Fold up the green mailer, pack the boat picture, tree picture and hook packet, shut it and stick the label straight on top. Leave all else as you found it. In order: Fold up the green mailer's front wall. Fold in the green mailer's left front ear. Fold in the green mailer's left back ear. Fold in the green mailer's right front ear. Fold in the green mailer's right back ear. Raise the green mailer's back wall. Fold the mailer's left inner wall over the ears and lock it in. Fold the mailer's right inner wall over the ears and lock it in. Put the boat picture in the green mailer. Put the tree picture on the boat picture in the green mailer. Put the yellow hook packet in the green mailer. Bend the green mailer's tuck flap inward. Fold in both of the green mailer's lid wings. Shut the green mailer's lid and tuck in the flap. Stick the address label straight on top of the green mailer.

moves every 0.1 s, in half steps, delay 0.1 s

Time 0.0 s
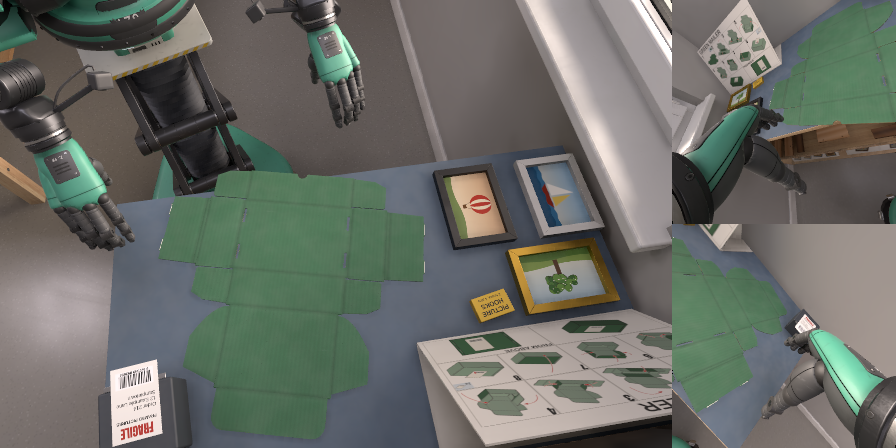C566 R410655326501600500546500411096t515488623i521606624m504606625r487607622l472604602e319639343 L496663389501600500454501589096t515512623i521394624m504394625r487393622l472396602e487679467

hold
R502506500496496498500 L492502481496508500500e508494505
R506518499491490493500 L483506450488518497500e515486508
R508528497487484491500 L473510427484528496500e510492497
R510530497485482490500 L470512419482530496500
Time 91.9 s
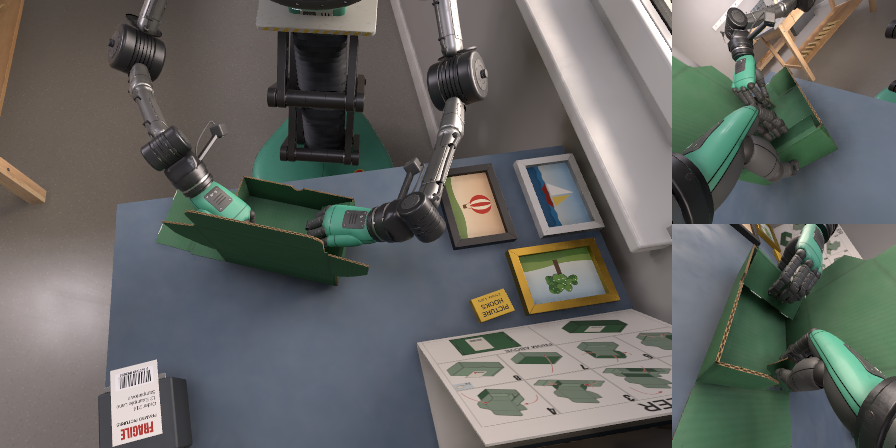C566 R454692329503597477584485448000t515542624i521554626m503553625r488552619l472550609e394668422 L501688328485599503597515480047t516483624i521422625m504420625r488420622l472423609e558658395

L495516493491504467500t499494499m500504500r500501500l500503500
L495520493492506463500i500503500
L497520494492506465500t499493500i500504500m500503500l500502500
L500518496494504475500t500492499i500505499m500503499r500501500l500502500
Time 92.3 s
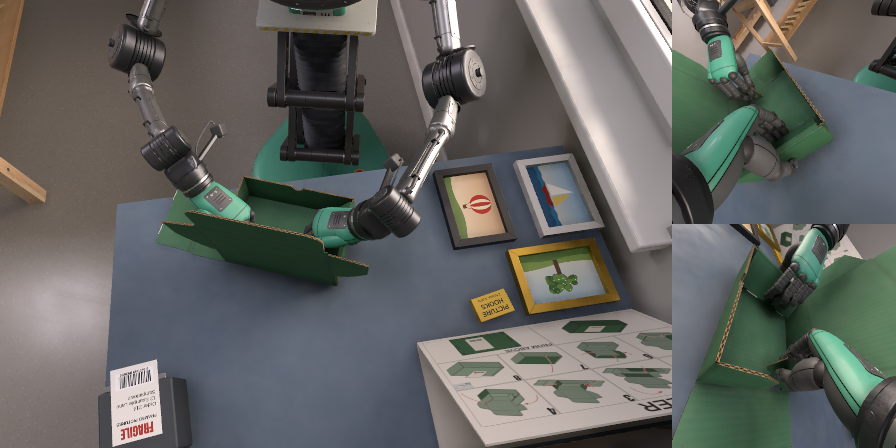C566 R454692329503597477584485448000t515542624i521554626m503553625r488552619l472550609e394668422 L502691327507600498597492477040t516480624i521426625m504424625r488421622l472426609e555654392

L504510496497502488500t500491498i500505499m500503499l500503500
L504506496t500490498i500506499m500504499r500502500l500503500
L502504496500500500500t501491499m500503500
L502502496t501491498i499506499m500503500r500502500l500502500
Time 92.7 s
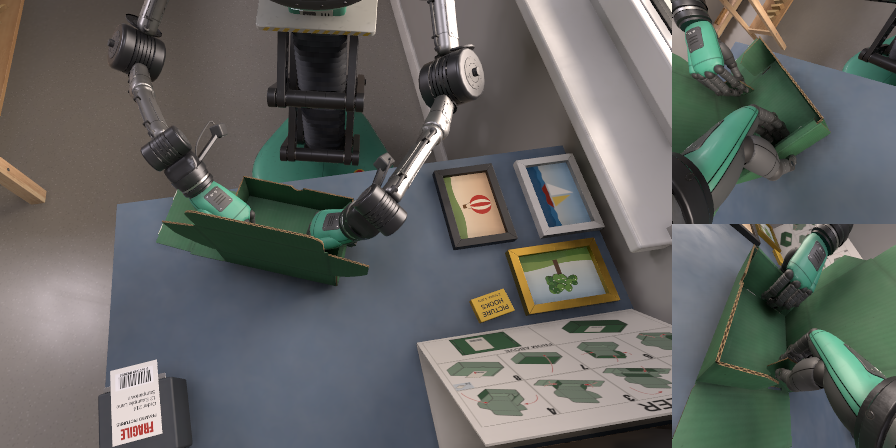C566 R454692329503597477584485448000t515542624i521554626m503553625r488552619l472550609e394668422 L503693326519598495595480476030t515474623i521430624m504429624r488423622l472429609e554653391

L502502496500500504500t501489498i499507499m500503500r500502500l500502500
L502502496502500504500t501488498i499508499m500503500r500502500l500502500
L502502498502500504500t501488497i500508499m500503500r500502500l500502500
L502502498501500506500t500487496i500510498m500504499r500503500l500502500
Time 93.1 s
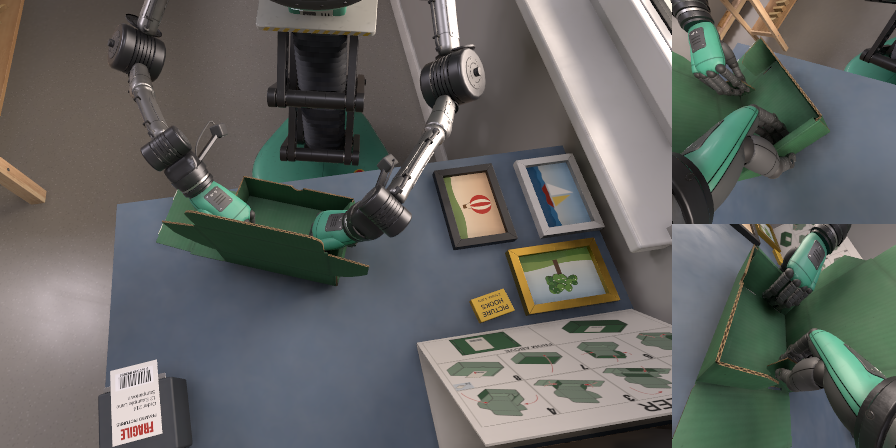C566 R454692329503597477584485448000t515542624i521554626m503553625r488552619l472550609e394668422 L504693326517598495595482476025t516471623i521432625m504431624r488425622l473431609e554653392

L504502496503500510500t501485496i500511498m500505499l500503500
L504502496503500510500t501484496i500512497r500503499
L504502496503500510500t501483495i500512497m500505499r500503499l500502500
L502502498t501482494i499514496m500506498l500502500
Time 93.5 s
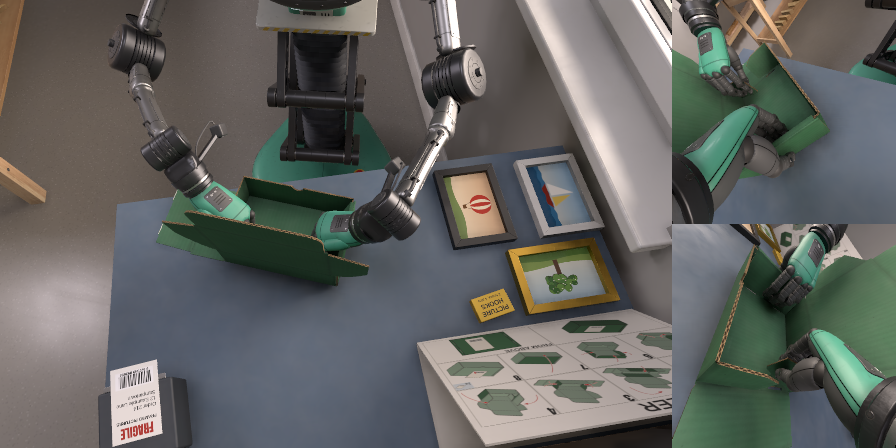C566 R454692329503597477584485448000t515542624i521554626m503553625r488552619l472550609e394668422 L504692326511599497596489476021t516469623i521433625m504433625r488428621l473435609e555654392

Lt501481494i499515496
Lt501481494m500507498r500501500
Lt502480493i500515495r500502500l500501500
Lt502478492i500515495m500506498l500501500
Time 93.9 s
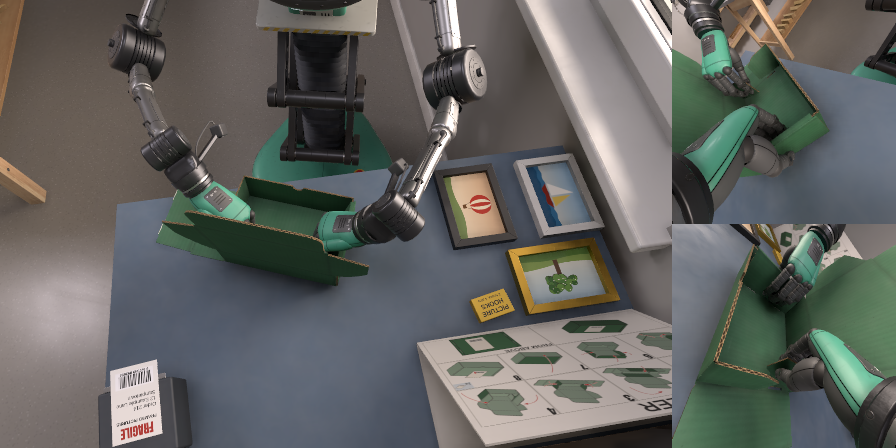C566 R454692329503597477584485448000t515542624i521554626m503553625r488552619l472550609e394668422 L505692326509600497597491476017t515467623i521436625m504436624r488430621l473436609e556654392

Lt502477492i499515495m500506498r500502500l500502500
Lt502477491r500502500
Lt502476491i499515495m501505499l500502500
L494500497502500504500t503475490m501505499r500502500
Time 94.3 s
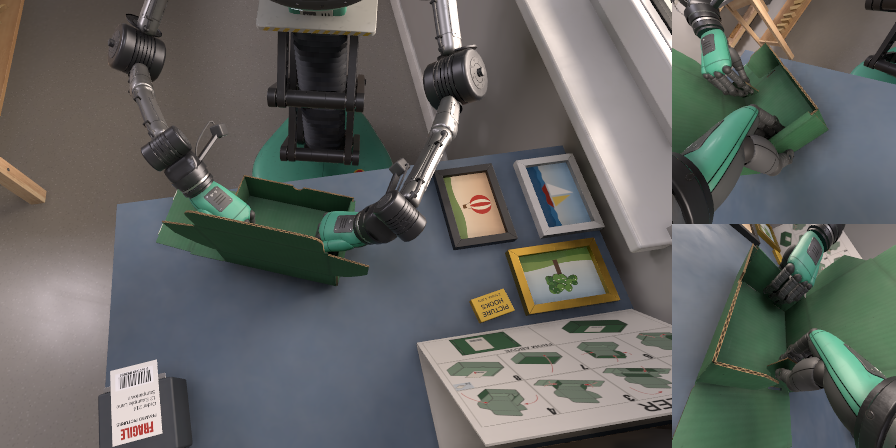C566 R454692329503597477584485448000t515542624i521554626m503553625r488552619l472550609e394668422 L505693326509600497597490476010t515465622i520440624m504440623r488433621l473438609e556654392

Ri497469482r500495497l499496498 L496500498503500510500t503475489i500514495m500505499r500502500l500502500
L496500498504500517500t503473488i500514494m500505498r500502500l500502500
L496500498504500519500t503473488i500514495r500502500l500502500
L496500498504500519500t503472487i499515494m500505498r500503500l500502500
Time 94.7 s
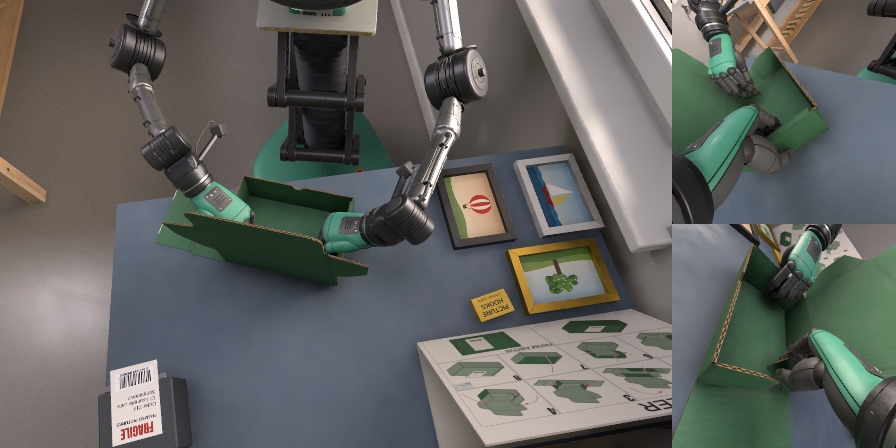C566 R454692329503597477584485448000t515542624i521554626m503553625r488552619l472550609e394668422 L506692326504600499597496476004t515462622i521443624m504443623r488435621l473440609e556655393

L496500498506500519500t503472486
L496500498506502519500t503471486i499517493m500506498r500503500
L496500498504502521500t503471485i500518492m500507497r500503499
L496500498504500519500t504470485l500502499
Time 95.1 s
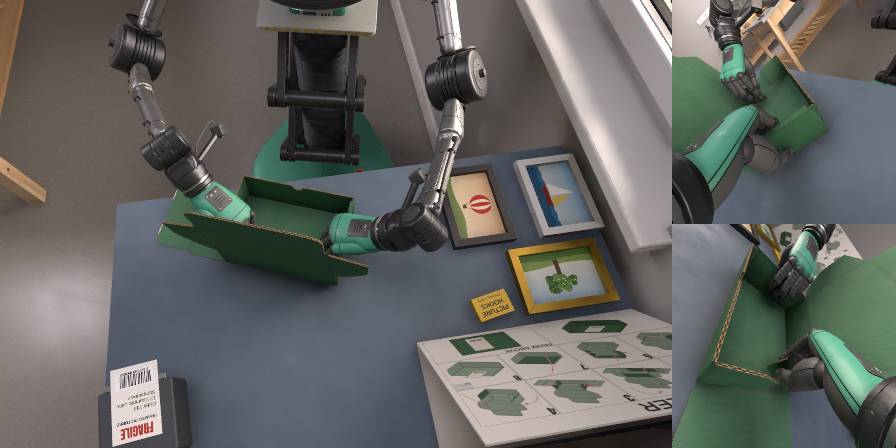C566 R454692329503597477584485448000t515542624i521554626m503553625r488552619l472550609e394668422 L506692326492600502597509476004t515461622i520443624m504442624r488438621l473442609e557655393

Lt504469483i499519491r500503500l500503499
hold
Lt504468482i498520490m501508496r500502500
Lt502467482r500503499
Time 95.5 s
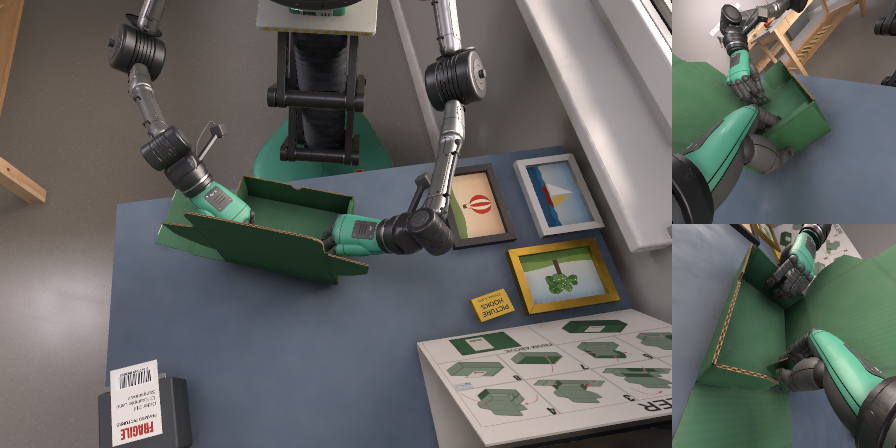C566 R454692329503597477584485448000t515542624i521554626m503553625r488552619l472550609e394668422 L506692325484599504596517476003t518461622i526443625m504443624r488442620l473442609e557656394

hold
Lt503466480i504521489m501509495l501503499
hold
hold
Rt507538478i497469482r501495498l498496499 L490504497495500487500
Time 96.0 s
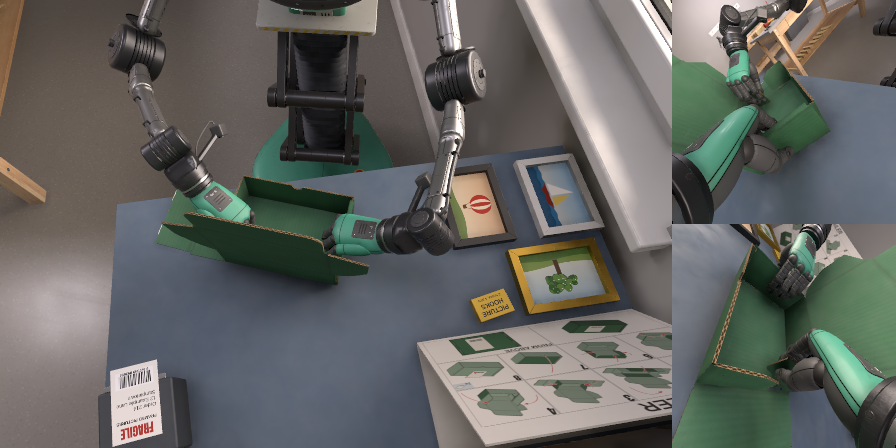C566 R454692329503597477584485448000t515542624i521554626m503553625r488552619l472550609e394668422 L506692326484599504596516476003t516461622i518443624m505443623r487442620l472442609e557656393

L488508499493500471500
L486512499490500461500
L486516499490500461500
L488522499492500465500
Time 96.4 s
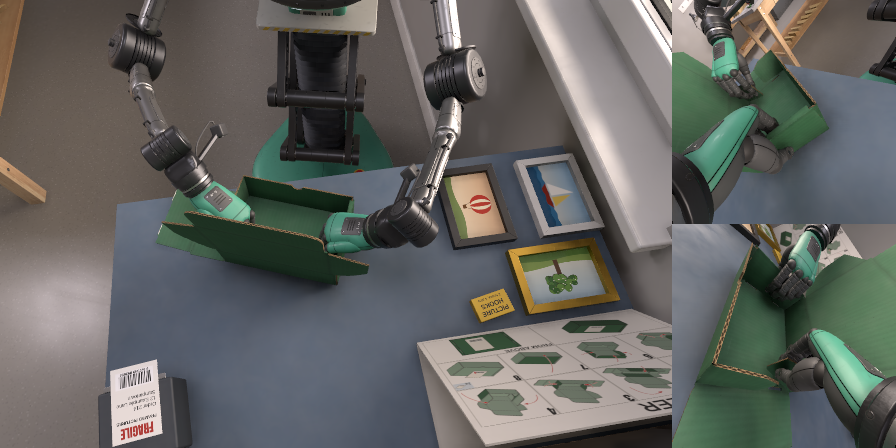C566 R454692329503597477584485448000t515542624i521554626m503553625r488552619l472550609e394667422 L506692326500600500597500475003t516461622i518443623m505443623r488443620l473444608e556655393

L490530499493498469500t501465480i502520491m500507497
L492536499495498473500t505462478i502519492m500506498r500502500
L492542499496500478500
L494542497499500486500
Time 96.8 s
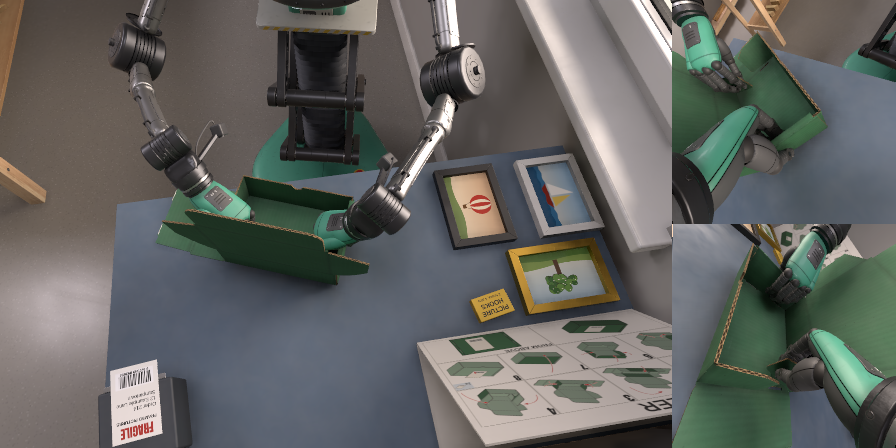C566 R454692329502597477585486448000t515542624i521554626m503553625r488552619l472550609e394667422 L505693326522597493594477477003t516464623i517446622m504445621r488445620l473445608e554653392

Li503516493r501502500
hold
hold
L500526496505500511500t503465482i503512495m500503499r500501500l500499501
L503522494508500523500t502471486i503509497m500501500
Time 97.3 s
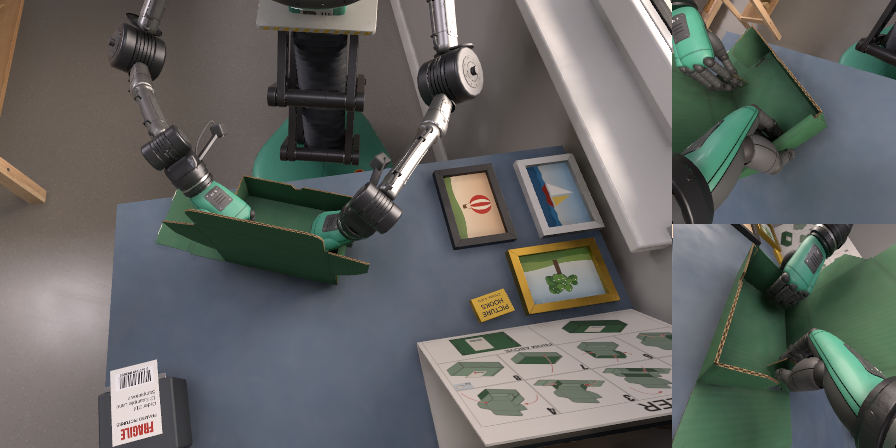C566 R454692329502597477584486448000t515542624i521554626m503553625r488552619l472550609e394667422 L505694326526596492594473477003t517464623i517447622m505446621r488446620l473445608e553653391

L505518492511500529500t501475489i502508498m500500501r499500500
L505514494511500531500t500477491i501507498m500500501l499499500
L505510494509502533500t500480492i500506498m500500501
L503508494509500531500t499482494
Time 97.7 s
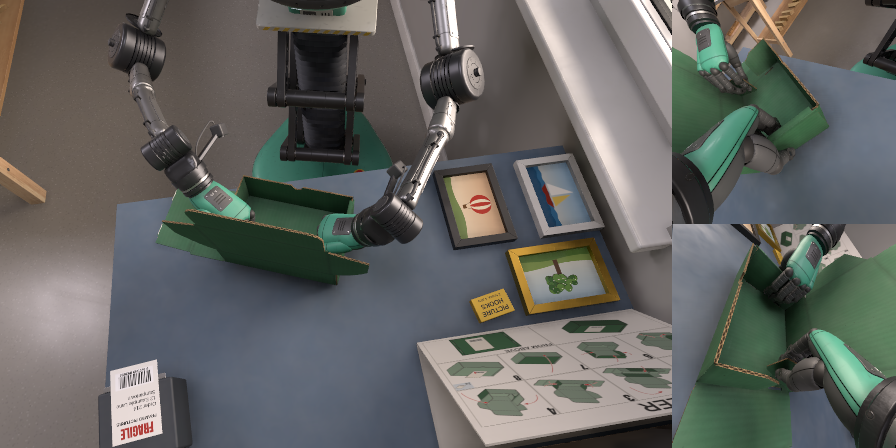C566 R454692329502597477584486448000t515542624i521554626m503553625r488552619l472550609e394668422 L505694325508600498597492476004t518463623i520445624m504444623r488445620l473443609e554654392

L501508494506500521500t499484494m500501499
Lt499485495
Lt498486495
Lt498487495i500507497
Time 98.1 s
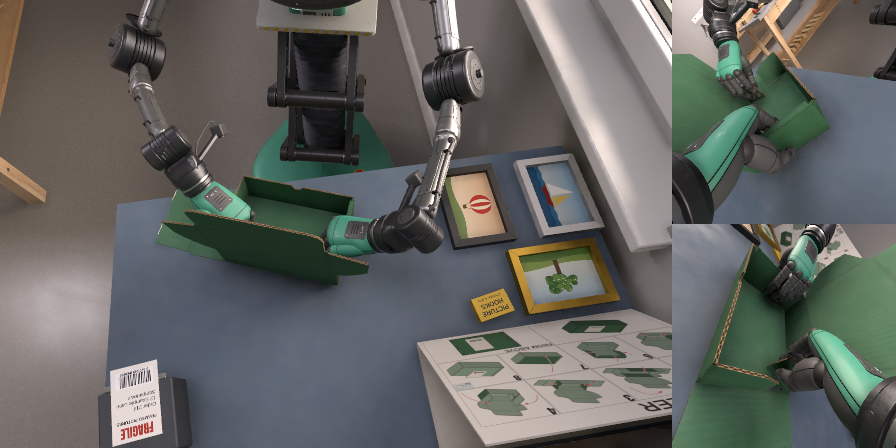C566 R454692329502597477584486448000t515542624i521554626m503553625r488552619l472550609e394668422 L505694325493600501597507475004t519462623i520443624m504443624r487444621l472443609e555655393

hold
R497516506502496500500
R493506513491488507500 Lt498488496i500507498
R488498517485482511500t503521492i499483493m501497499r500497499l499498499
R488492515485482511500t499500500i500499500m500500501r500501500l501500500
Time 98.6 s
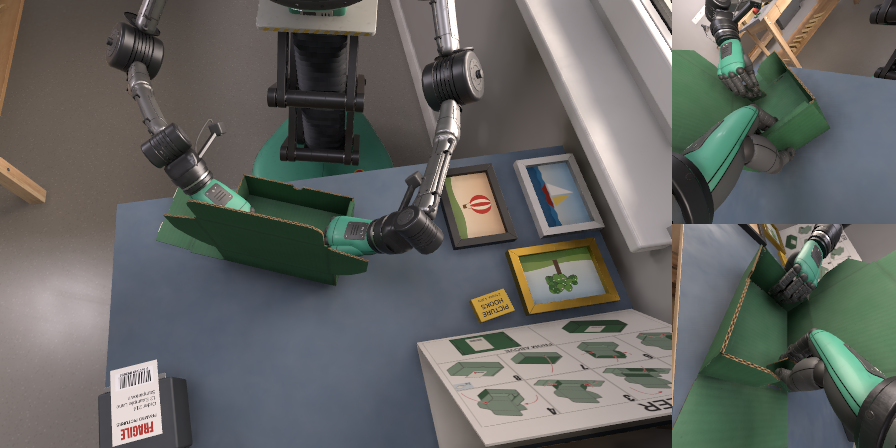C566 R453692330500596472587486454000t516542624i521554626m503553625r488551619l471550609e392668423 L505694325493600501596507475005t518463623i520443624m504443623r487444621l472442609e555655393

R491492509489488507500t499499500i499501500m500501500l501501500
R496494504496492504500t498499499i498501499m499502499r500502500l501502500
Rt499499499i499502499m500502499r500502500l502501499
R498498500500498498500t499499499i499503500m500503500r500503500l502501499
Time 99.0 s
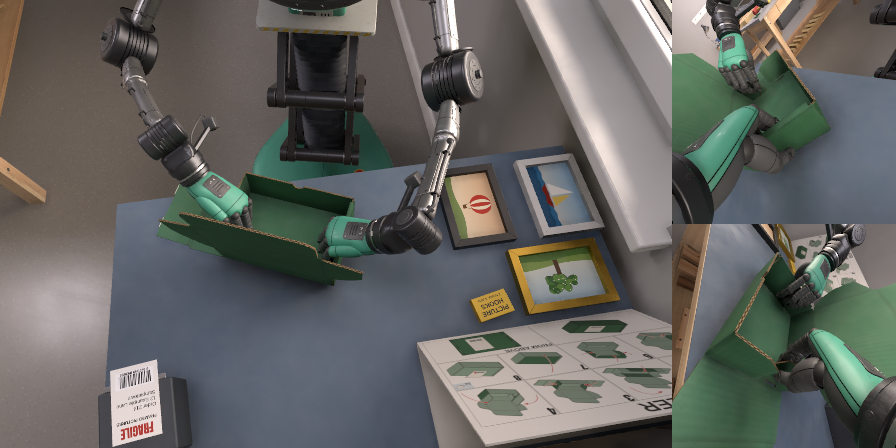C566 R452691332498594466592488462001t516539624i521556626m503555625r488553620l471552610e389667426 L505694325493600501596507475005t518463623i520444624m504443623r487443621l472442609e555655393

R498498500500498498500t499492499i499508499m500508500r500510501l500511500
R498498500t499488500i500509500m500510501r500511501l500519499
R498492500500496500500t500494500i501503499m501505500r500507501l500509500
R498484500t500494501i501505500m501506500r500508501l500508500
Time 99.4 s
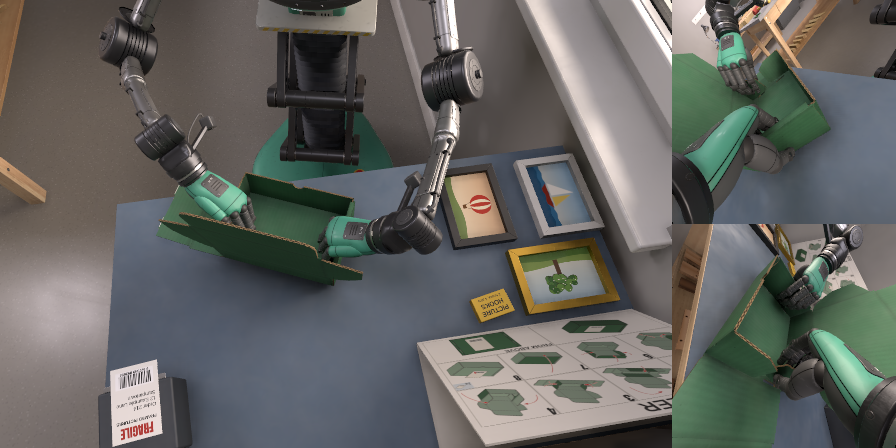C566 R452690332500594466592487463019t515530624i520564626m503564625r488564621l472566609e389667426 L505694325493600501596507475005t518463623i520443624m504443623r487443621l472442609e555655393

R498464500t500492501i500508500m500508500r500511501l500507500
R500442500500498500500i500508500r500508501l500508500
R506432501500502496500t500497500i500503500m500502500r500502500l500503500
R518442502503510492500t500496500i500504500m500504500r500503500l500504500
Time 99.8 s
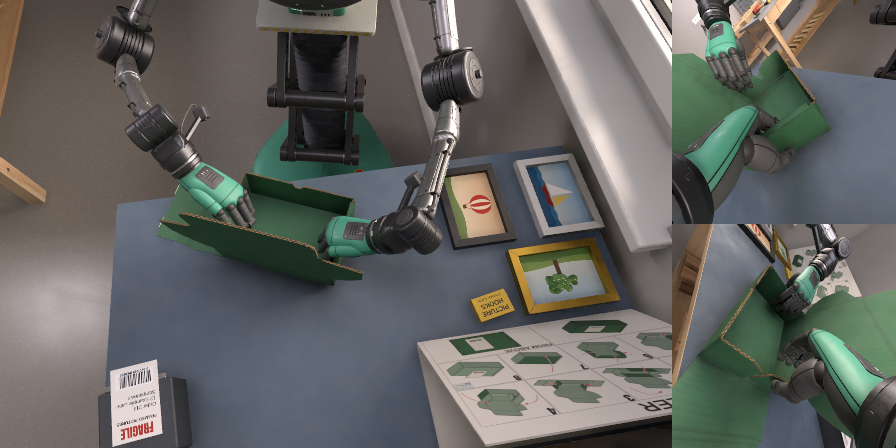C566 R451681332500594465593487465034t515523625i521571625m504571625r488573622l472574609e388664424 L505694325493600501596507475005t518463623i520443624m504443623r487443621l472442609e555655393

R534462505505520486500i500503500r500502500
R543476508504526482500m500503500
R549486511504530478500
R551488511504532478500
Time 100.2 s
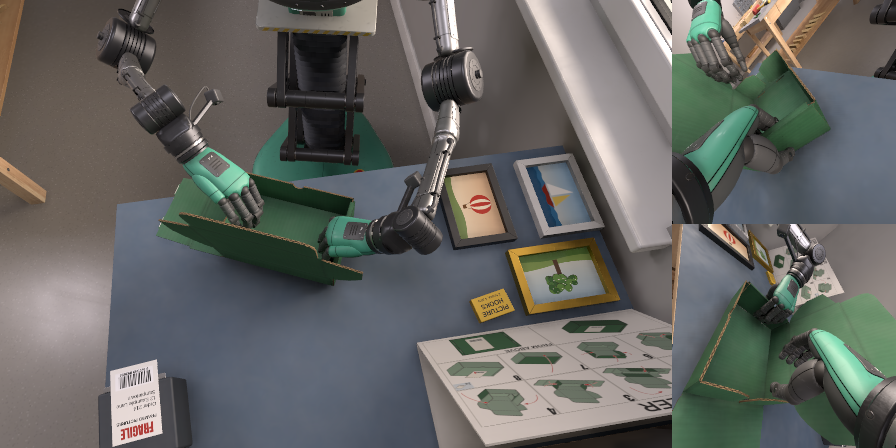C566 R458674334505594468585479452040t515520625i521574625m504574625r488575622l472577609e390664422 L505694325493600501596507475005t518463623i520443624m504443623r487443621l472442609e555655393

R553488509504532478500
R553488511504530478500
R553490511504530478500
R553492513502532478500
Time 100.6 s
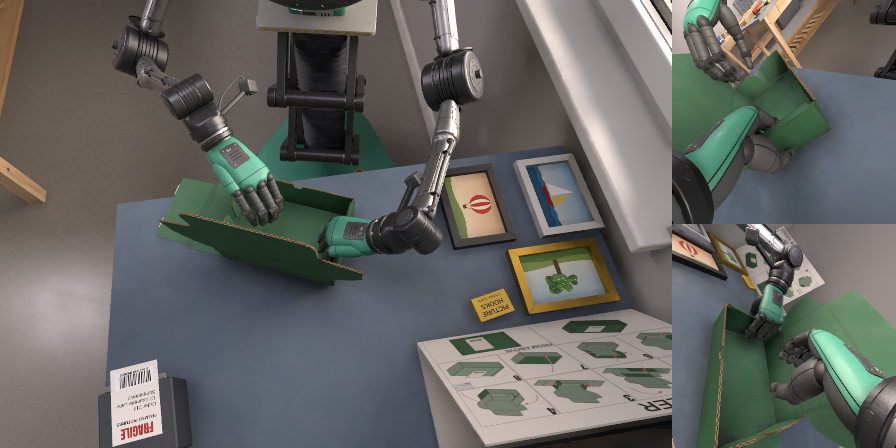C566 R469671336513594469569469434040t515520625i521574625m504574625r488575622l472577609e395669423 L505694325493600501596507475005t518463623i520443624m504443623r487443621l472442609e555655393

R557494514498532482500
R559498516496532483500
R561500516491532485500 Lt500488496r501504499l501501500
R560504518489534489500
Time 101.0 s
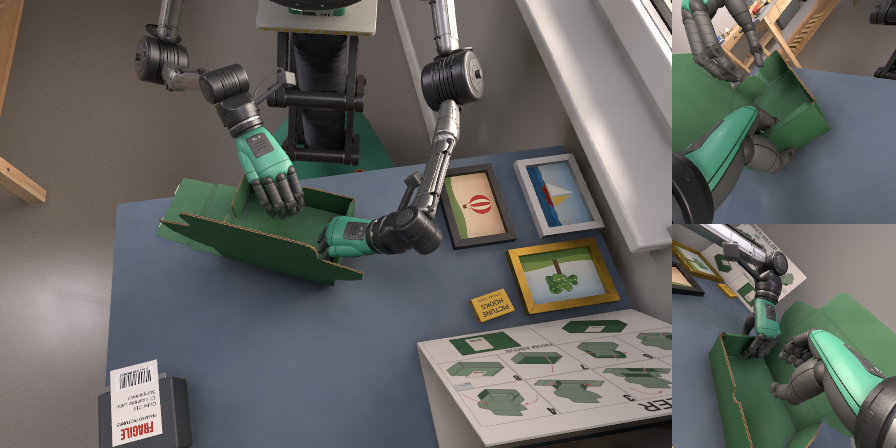C566 R480670339518592464548460422040t515520625i521574625m504574625r488575622l472577609e403676425 L505694325493600501596507475005t518463623i520443624m504443623r487443621l472442609e555655393

R562508518485534492500
R564510521482534494500e565530517
R564512521482534494500e552516503
R562510520482534496500e543502488
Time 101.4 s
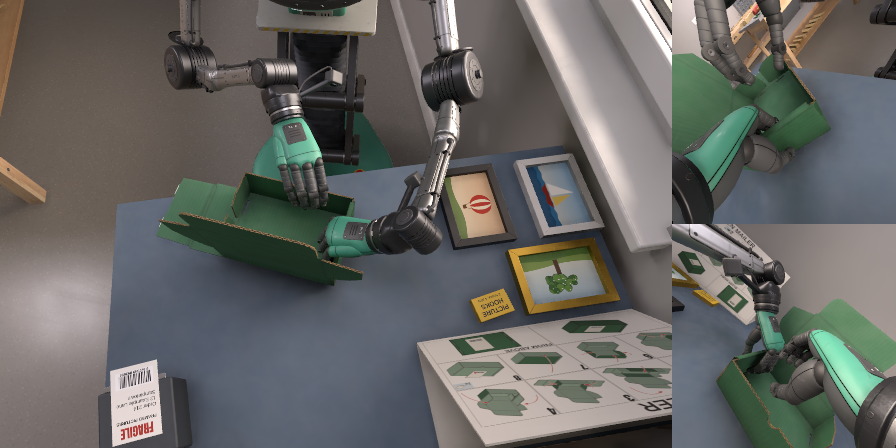C566 R493671342513586452526450417040t515520625i521574625m504574625r488575622l472577609e417683428 L505694325493600501596507475005t518463623i520444624m504443623r488443621l473442609e555655393

R556512518482532496500e546500487
R551516517484530496500e550504499
R539530514488522497500e543510510
R523544506492514497500e522510516
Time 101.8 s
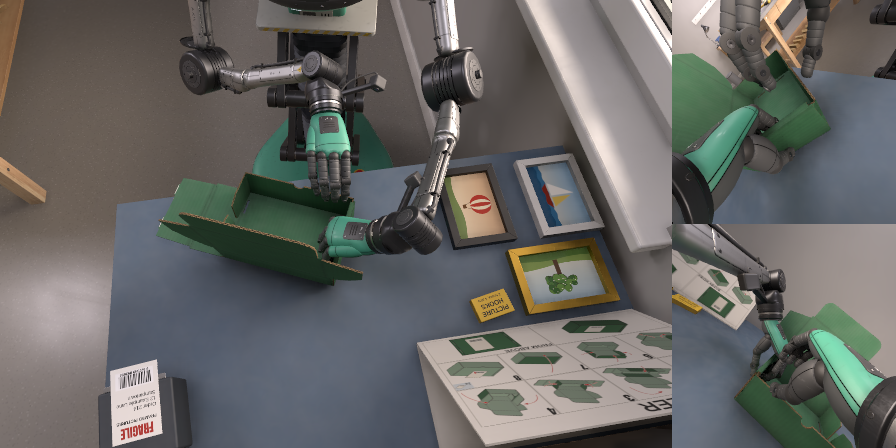C566 R502673345505581441508441420040t515520625i521574625m504574625r488575622l472577609e426684427 L505694325493600501596507475005t518463623i520444624m504443623r488443621l473442609e555655393

R506546499
R500526498
hold
Lt500489496i500507497r501505498l499500500
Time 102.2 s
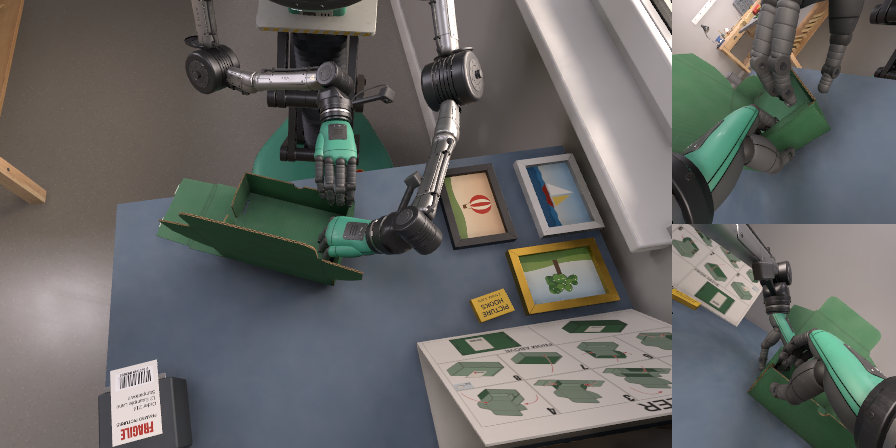C566 R505680346503579438502438421040t515520625i521574625m504574625r488575622l472577609e429686429 L505694325493600501596507475005t518463623i520444624m504443623r488443622l473442609e555655393

R500502498
R498502496
R497500488500502500500
R494498477500504500500
R493498471500506500500
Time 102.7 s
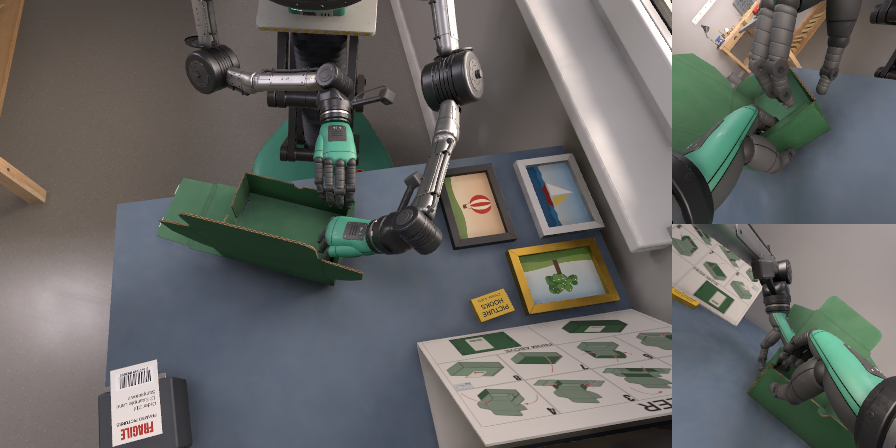C566 R505680346502579438502438421040t515520625i521574625m504574625r488575622l472577609e429685429 L505694325493600501596507475005t518463623i521444624m504443623r488443621l472442609e555655393

R494500475t500498500i500502500m500502500r500501500l500502500
R496500483502502500500t500498500r500502500
R499498490506502501500i500502500m500502500l500502500
R500498498518502502500t500499499 Lm500503499r500504498l501501500
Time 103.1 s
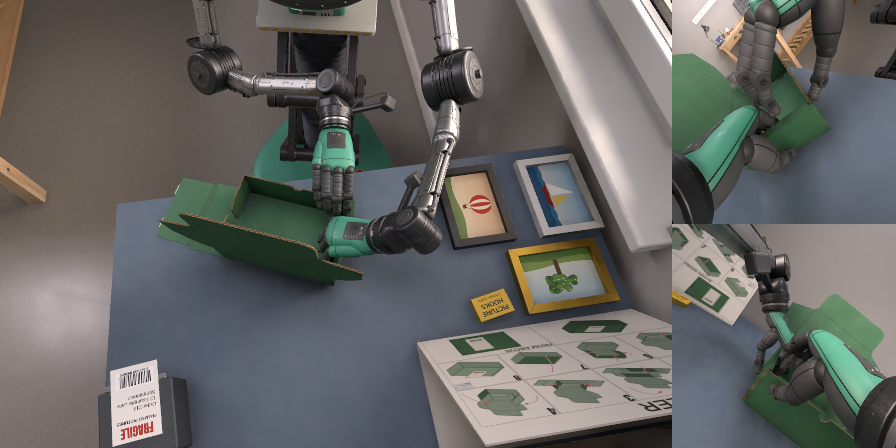C566 R504680341501579439500439421044t515517625i521576625m504576625r488576622l472578609e430685428 L505694325493600501596507475005t518463623i521444624m504443623r488443621l472442609e555655393

R501498506530500501500
R503500512530498501500t500501499
R503504510524500500500t500501500
R501512506514500499500
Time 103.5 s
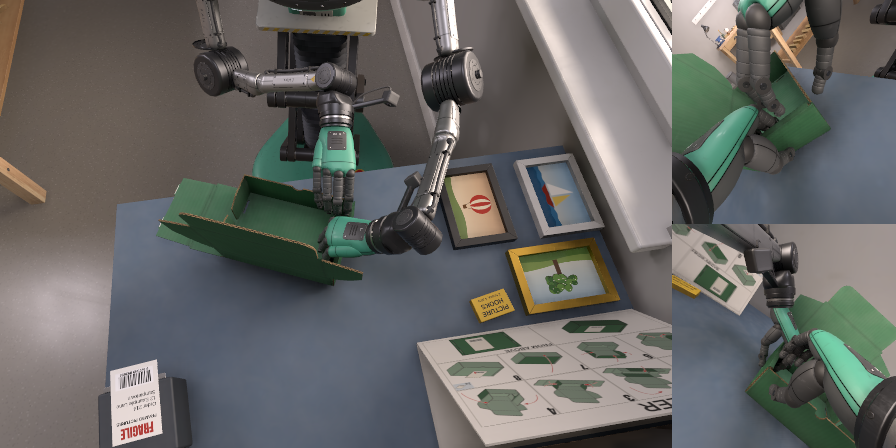C566 R504680343500589454501454411046t515516624i521577625m504577625r488577622l472579609e434684426 L505694325493600501596507475005t518463623i521444624m504443624r488443621l472442610e555655393

R502516502
R500520500
R500522500
R498528498
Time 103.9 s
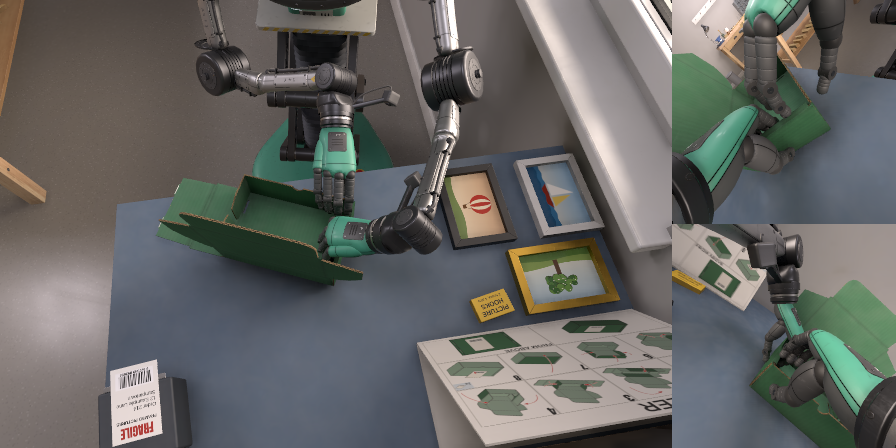C566 R504682344501590457500457410046t515517624i521578625m504577625r488577622l472579609e435684426 L505694325493600501596507475005t518463623i521444624m504443624r488443621l472442610e555655393

R498532496
R499532494i500496500
hold
Ri500493500 Lt502489497m500503498
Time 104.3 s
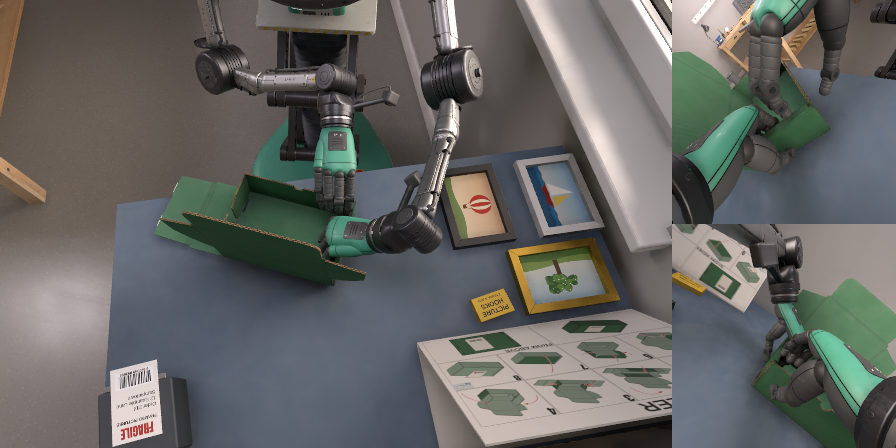C566 R505683345502589455500455411047t515517624i521581625m504577625r488577622l472579609e435684428 L505694325493600501597507475005t517463623i521444624m504443624r488443621l472442610e555655393

Ri500493501
Ri500492501
Ri500491501
Ri501491500
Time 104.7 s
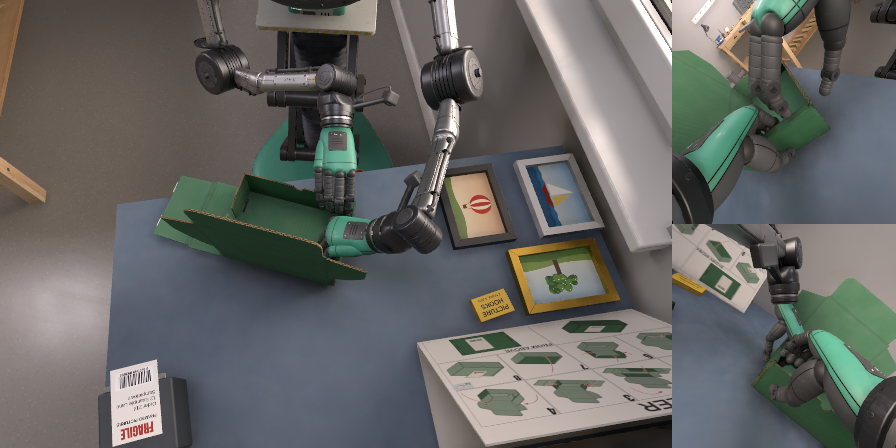C566 R505683345502589454500454411047t515517624i521581625m504577625r488577622l472579609e435685428 L505694325493600501597507475005t518464623i521444624m504443623r488444621l472442610e555655393

Ri501490500
R495528493
R497510494i500489499e501494488 L500508498t502487496
R497486494 L500510498t502486495i499508497m500504498l500501499
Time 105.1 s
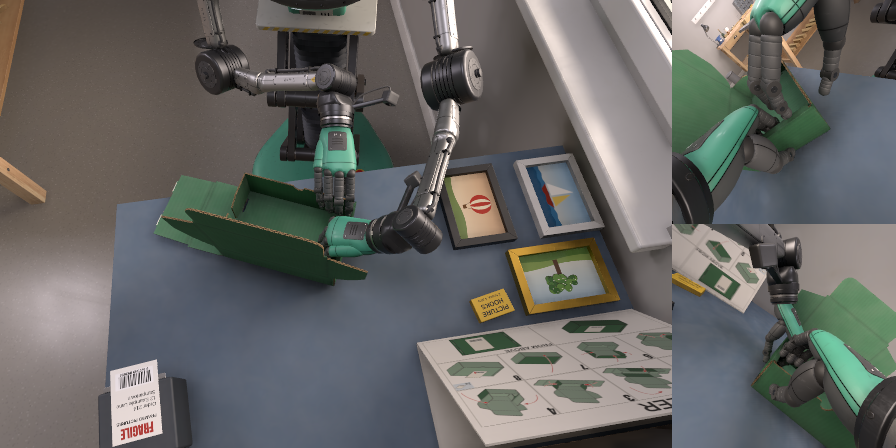C566 R505682345502589454500454411047t515517624i522580626m504577625r488577622l472579609e435685428 L505694325493600501597507475005t518464623i521444624m504443623r488444621l472442610e555655393

R498456496i500488499 L500512498
R496430504504498500500 L500512500
R469432507500488500500i500504500e459476466
R433452503498478500500i500508500e398476472 L500512500500498498500
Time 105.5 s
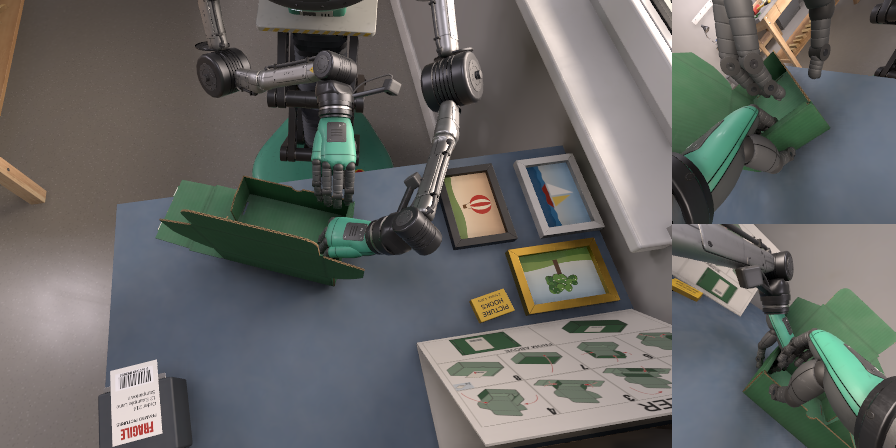C566 R504675345501590457501457410041t515517624i521568625m504577625r488577622l472579609e436682424 L505694324493600501596507474005t519463623i520444624m504443623r488444621l472443609e555655393

R402470498498470500500e366484496 L500512500500498498500
R391478501496464500500t500502500i500499500m500498500r500498500l500497500e362490528
R387486503496464500500t500501500i499500500m500499500r500495500l500495500e360486548
R389490505494466497500t500507500i499497500m500498500r500496500
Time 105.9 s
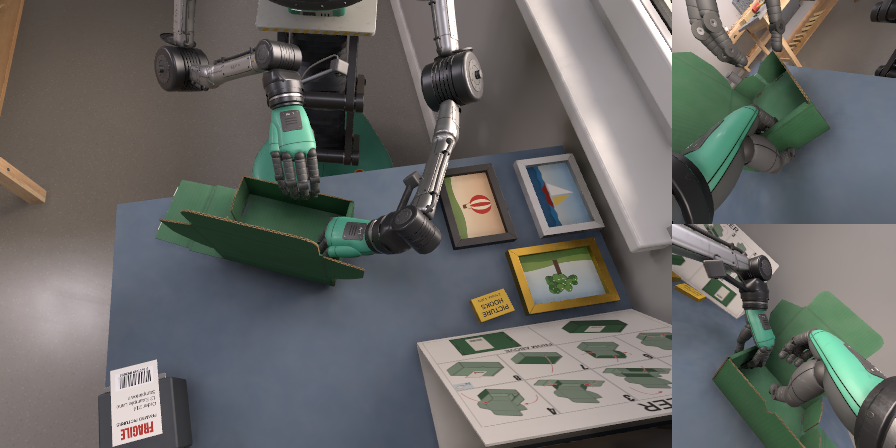C566 R485667345510589456520454413043t515517624i521574625m504576625r488576622l472578609e414679423 L504694324493600501597506475005t518463623i520444624m504444623r488444621l472443609e555656393

R389496507492468495500t500504500m500496500
R390504511492470495500t500506500i500497500m500498500
R390510513493472493500t499500500i501500500m500499500
R392512513493472493500t500504500i500498500m500499500
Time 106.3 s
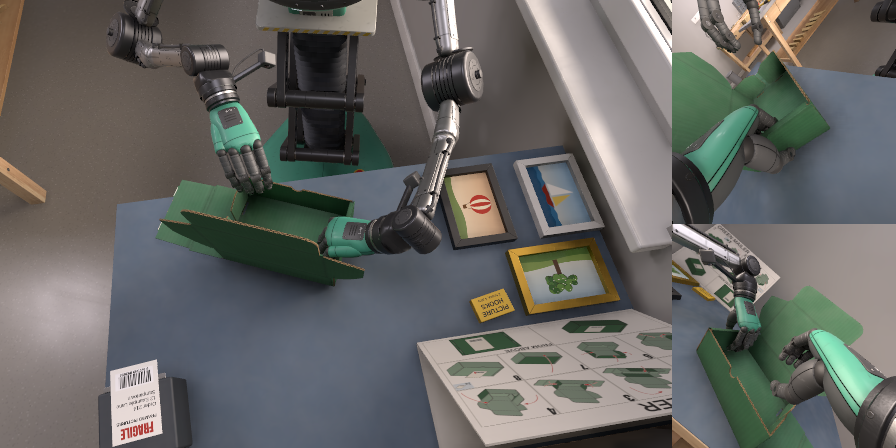C566 R464666347522586454537449422034t515523624i521572625m504573625r488573622l472574609e387672437 L505694324493600501597507475005t518463623i520444624m504444623r488444621l472443609e555655393

R396514514491472493500t500499500i500500501
R402514512491472493500e405354567
R419512508495478493500i500501500e431358541 L502512500502500502500
R436508501497488494500 L502512498502500504500
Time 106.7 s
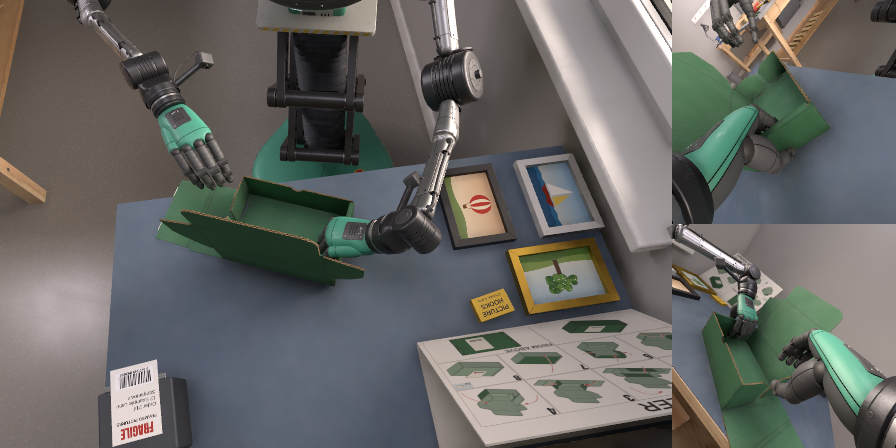C566 R447668350534582454548443433034t515523624i521572626m504572625r488573622l472574609e366651454 L504694325493600501597507475005t518463623i520444624m504444623r488444621l472443609e555655393

R454508501498492496500 L504512498503498506500
R460508502498492496500 L504512498503498506500
R464506500498492498500 L504512498503498506500t500486496l500500501
R464508500498490498500 L504512498503498508500
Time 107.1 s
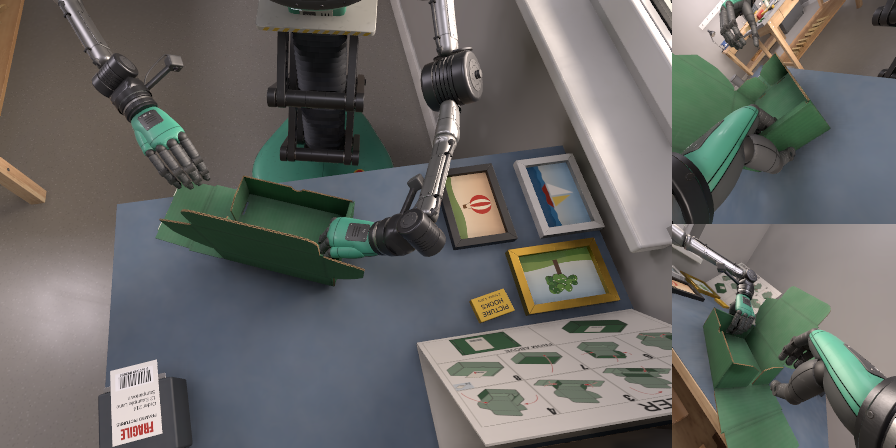C566 R436669351539580455551440438035t515522624i521572625m504572625r488573622l472574609e360635458 L505694324489599502596511475005t518463623i520444624m504443623r488444621l472442609e555655393

R447510503496486496500e511550531 L506512499503498512500
R421512506493480493500 L506512499504500517500
R404520510493478493500 L508512497506500519500
R402530510492480495500 L508512497506498519500
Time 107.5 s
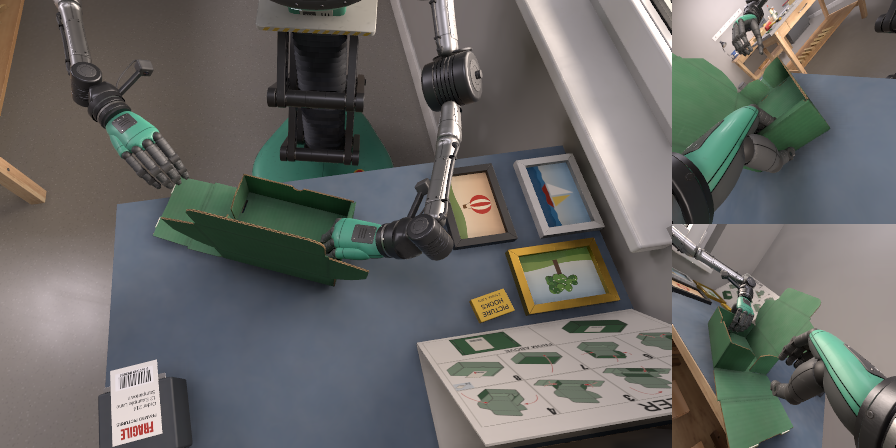C566 R422671352547577456555436447035t515522624i521572625m504572625r488573622l472574609e362644464 L505694324480598504594521475005t518463624i520443624m504443623r488443621l472441610e555656393

R412550511496484496500e521550506 L508512497506498521500
R424570512e520540504 L508512497508498523500
R451564511500496500500e514528501 L506512499506498517500
R478536504
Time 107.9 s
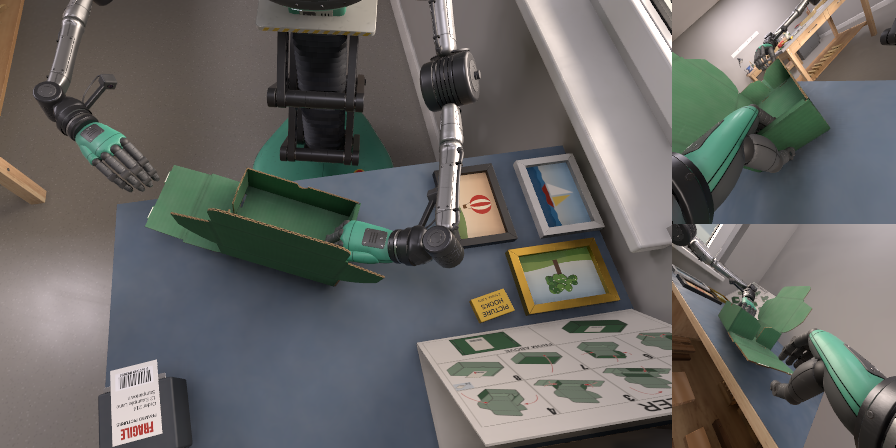C566 R406681355553574458557432453035t515522624i521572625m504572625r488573622l472574609e367655467 L506694324465594508590535476005t518463624i520443624m504443623r488443621l472441610e554655392

R496510500
hold
hold
hold
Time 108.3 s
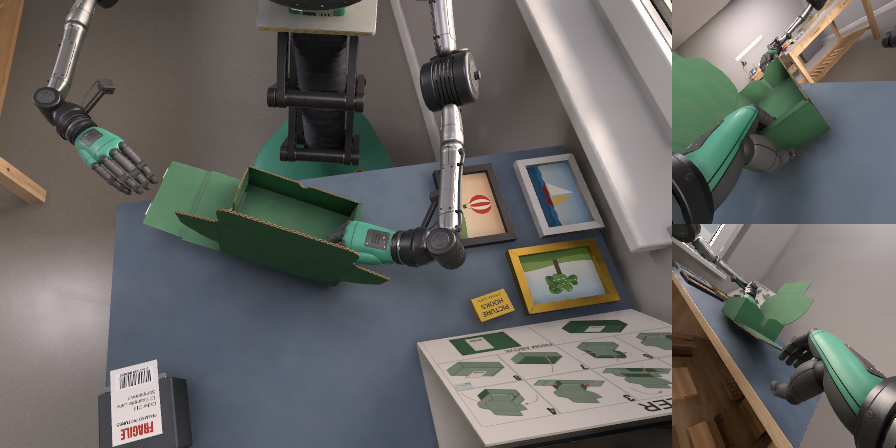C566 R404684356552574458558433454035t515522624i521572625m504572625r488573622l472574609e368657467 L506694324464593508590537476005t518463624i520443624m504443623r488443621l472441610e554655392

hold
hold
R502498498
hold
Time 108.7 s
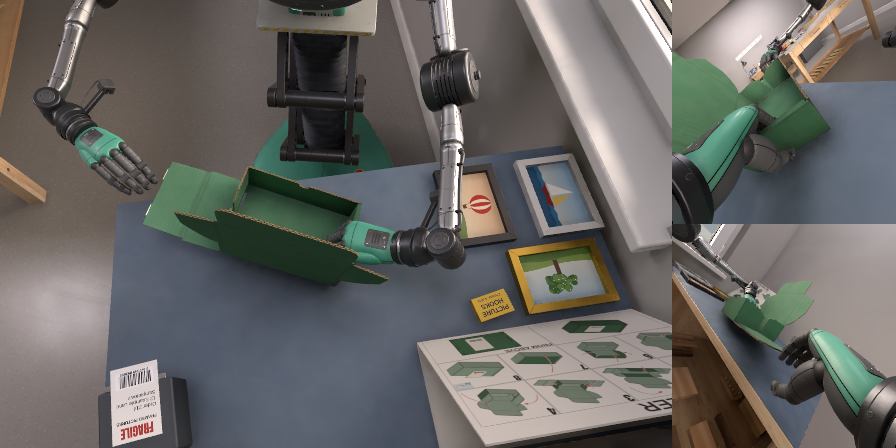C566 R404684356552574458558433454035t515522624i521572625m504572625r488573622l472574609e368657467 L506694324464593508590537476005t518463624i520443624m504443623r488443621l472441610e554655392

hold
hold
R508516497
R519530496t500496500i500503500m500503500r500503500l500503500
R529530493t500495500i500505500m500505500r500505500l500505500
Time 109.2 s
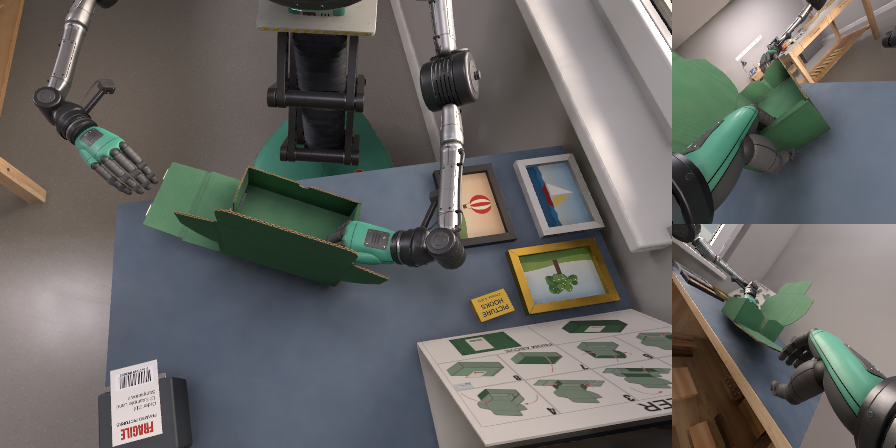C566 R405684355552574458558433454035t515522624i521572625m504572625r488573622l472574609e368657467 L506694324464593508590537476005t518463624i520443624m504443623r488443621l472441610e554655392

R533518491i500504500r500504500
R539510490
R543508492t500498500i501506501m500502500r500501500l501502500 L498512500
R537504494t500497500i502510501m500504500r500503500l501503500 L496512500499498492500t501485495m501503499l501503499
